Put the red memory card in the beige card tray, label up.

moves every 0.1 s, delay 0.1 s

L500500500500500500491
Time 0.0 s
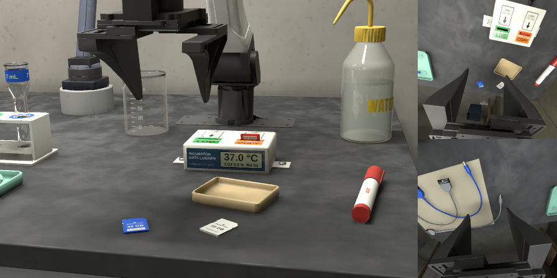C515 R351526442502600500597498476075 L494528408499600501597501477075

L508499507502500499500
L520497517505501498486
L533497527508501497500
L546498535510502496486
L553499537510501496500
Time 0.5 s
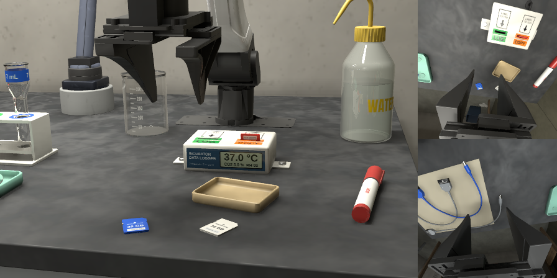C515 R351526442502600500597498476075 L497529410500600504597501478042

L554503534508500496492
L548513529507500496500
L540524525508500497500
L530529519508500497500
L520528512507501498500
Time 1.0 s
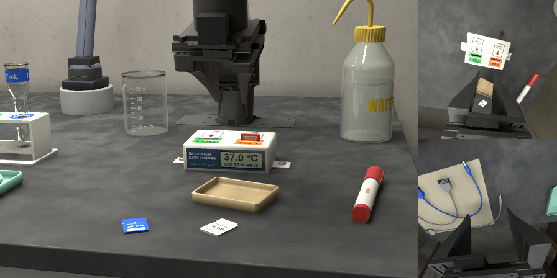C515 R351526442502600500597498476075 L512532421503599517598501481030

L512522506504501498500
hold
L505513501
hold
L504508501502501499500
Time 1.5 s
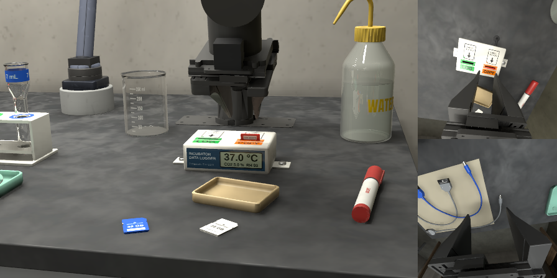C515 R351526442502600500597498476075 L515537423503598520598500481030

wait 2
L508513501502502498500
L511519501502502497500
L511524502502503497500
L510527504503503497500
L508526503503503497500
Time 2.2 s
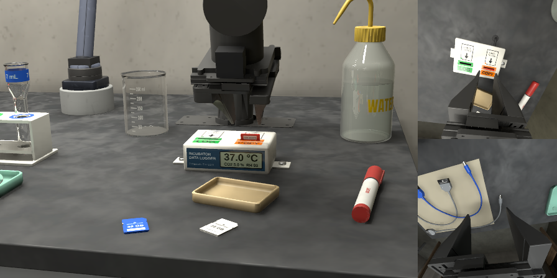C515 R351526442502600500597498476075 L516539423505598520598499481030

L505522503503503498500
L504518502
L503515502
hold
hold
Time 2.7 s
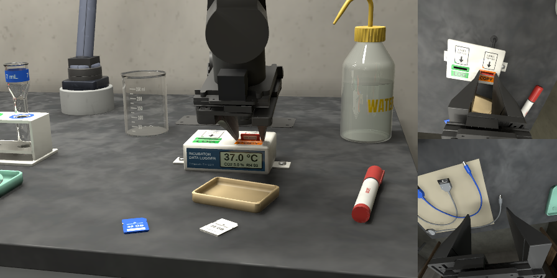C515 R351526442502600500597498476075 L517544424506597522598499479030

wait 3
L501505501501501499497
L500501500500500500500
L499500500500500500497
hold
L500500500500500500497
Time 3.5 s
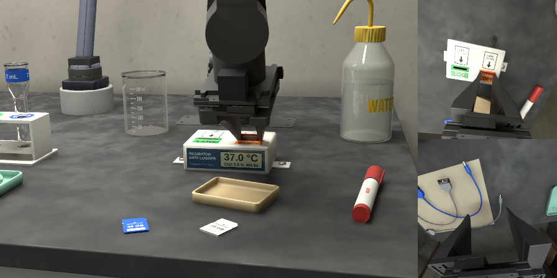C515 R351526442502600500597498476075 L517544424506597521598499479025

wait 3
L500492501500500500497
L500483502
L500476503
L500470504
L500465502
L500462498497500500500
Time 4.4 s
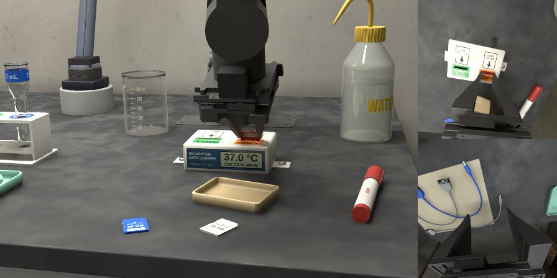C515 R351526442502600500597498476075 L517542424506597522598499479023

L500463488490500502500
L500467477481500504500
L499476465473499506500
L498485455468499507500
L497492443463499508500
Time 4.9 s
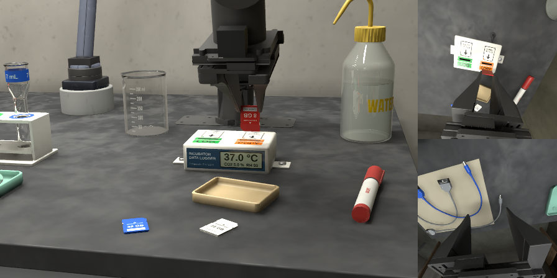C515 R351526442502600500597498476075 L517533421504599512598498480023

L497497437460500508500
L497501436460500508500
L497503435459499508500
L497504437459499507500
L498507441459498507500
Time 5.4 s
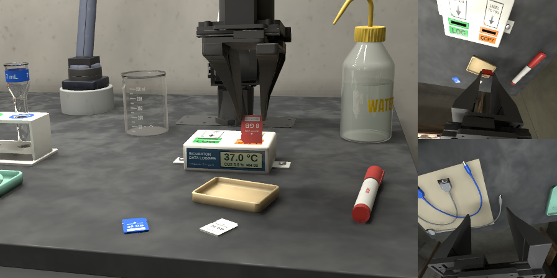C515 R351526442502600500597498476075 L516534405497597476598499483023

L498512456465498506500
L499517471472498506500
L499517484
L499513492
L498506494
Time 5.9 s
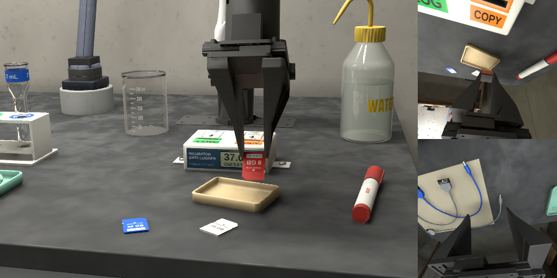C515 R351526442502600500597498476075 L516542397493587451599499484023

hold
hold
hold
hold
hold
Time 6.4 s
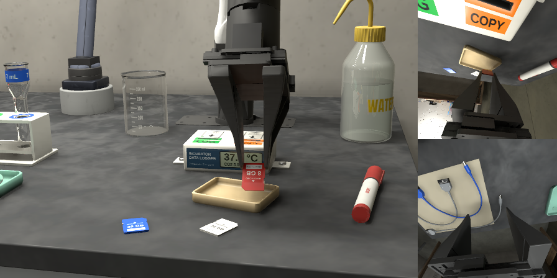C515 R351526442502600500597498476075 L516543396493584446599498484023

hold
hold
L494492499498505502496
L490488497497511501509
L483489497497518501500
L479492497497523501500
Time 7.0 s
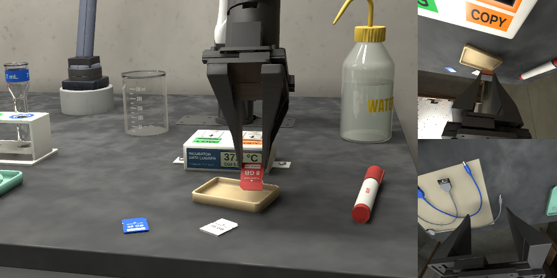C515 R351526442502600500597498476075 L515543395491583445598499482023

L482501497497524502500
L486510498497523502500
L491515499498521502500
L495518500499517502500
L497520501500514502500
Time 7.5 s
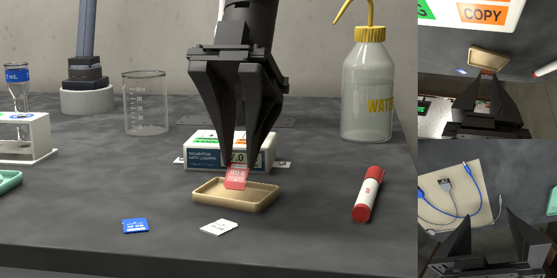C515 R351526442502600500597498476075 L511543395479582446593499463024

L500519504
L501518505501507501500
L501517505
L501519507501504501500
L501521510502503501500
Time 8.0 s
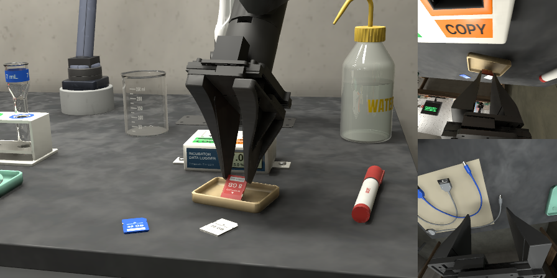C515 R351526442502600500597498476075 L511547395474582448589500455024

L502523512503502501500
L501522513504502501500
L501520512
hold
hold
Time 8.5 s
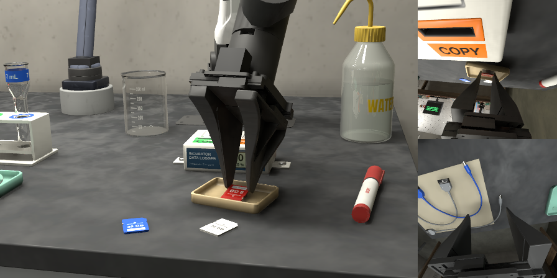C515 R351526442502600500597498476075 L512550396474581448589500454024

hold
L499513510505501501510
hold
hold
hold
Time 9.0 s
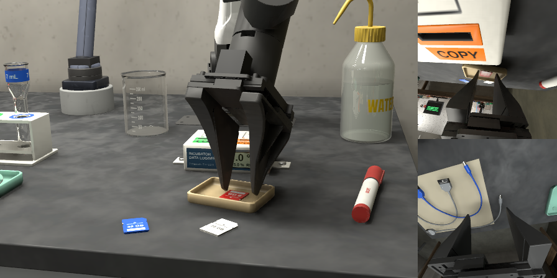C515 R351526442502600500597498476075 L512550397473581448589500454034

L499510509
L497498505503501501500
L496483503501501500500
L496471506503501500500
L498461511505501500521
L503454514510501496500
L507453516515501492540
L508459514516501490500
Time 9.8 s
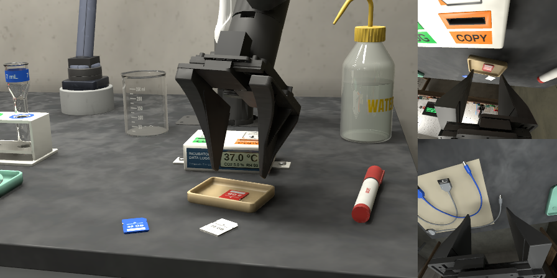C515 R351526442502600500597498476075 L512543398473583452589501454066

L507468512515502490500
L505482512
hold
L503503512509501496500
hold
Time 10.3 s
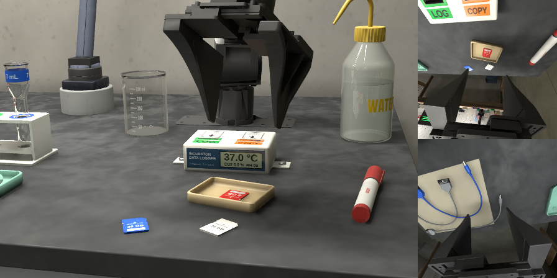C515 R351526442502600500597498476075 L513532399479589459588499453075

hold
hold
hold
hold
hold
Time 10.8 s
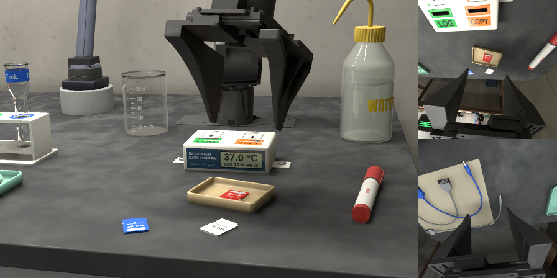C515 R351526442502600500597498476075 L514533401480591463589500453075

hold
hold
hold
hold
hold
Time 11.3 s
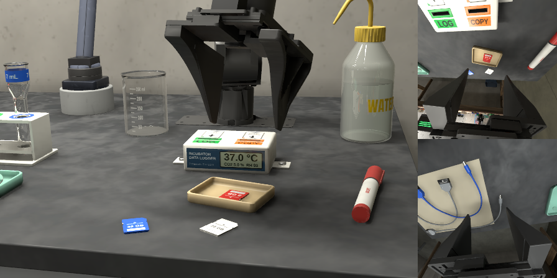C515 R351526442502600500597498476075 L514533401480591463589500453075

done
